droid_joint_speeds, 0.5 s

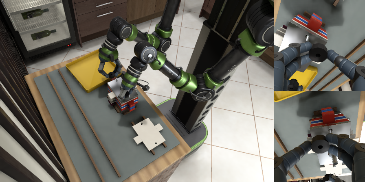R joints -8 4 130 0 -92 -164, 487 -142 1026, 2 18 -98, -100 8 0, 24, tips 0 -21 145, 12 19 146, -12 20 146. L joints -34 11 120 -30 -100 -129, 486 -4 1026, 8 -16 -98, 89 45 0, 24, tips 0 20 145, 12 -21 146, -12 -20 147. Torso joints 667. Base. Camera 784 466 1783, -37 -48 -80, -84 54 6

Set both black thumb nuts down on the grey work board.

[0.12, 0.22, -0.64, 0.00, 0.42, 0.00, 0.93, 0.000, 0.006, -0.002, 0.000, -0.006, -0.002, 0.000, -0.007, -0.003, 0.30, 0.13, -0.52, 0.17, 0.46, -0.05, 0.93, 0.000, 0.000, 0.000, 0.000, 0.000, 0.000, 0.000, 0.000, 0.000, 0.000, 0.000, 0.000, 0.000]
